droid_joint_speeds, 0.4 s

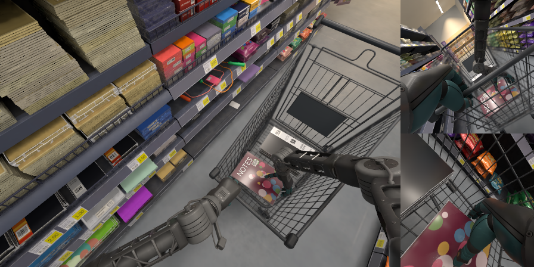R joints 42 52 -98 61 -95 62 -22, 326 -471 410, 9 28 -96, -84 -50 -22, 93, tips 13 -7 124, 21 95 125, 4 106 125, -12 101 121. L joints 31 19 -79 113 11 -46 28, 321 -177 691, 15 -30 -94, -41 85 -34, 0, tips 15 -39 124, 20 -53 125, 5 -54 125, -13 -54 122. Torso joints 207. Base. Head -20 60. Camera 223 -23 1354, 47 -17 -87, -34 -94 0

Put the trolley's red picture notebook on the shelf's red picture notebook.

[0.04, 0.08, -0.03, 0.18, -0.13, -0.03, 0.21, 0.20, 0.000, 0.000, 0.000, 0.005, -0.012, 0.001, 0.000, 0.018, -0.002, 0.000, 0.000, 0.000, 0.00, 0.00, 0.00, 0.00, 0.00, 0.00, 0.00, 1.00, 0.000, 0.000, 0.000, 0.000, 0.000, 0.000, 0.000, 0.000, 0.000, 0.000, 0.000, 0.000, 0.000, 0.000, 0.000, 0.000, 0.00, 0.00]
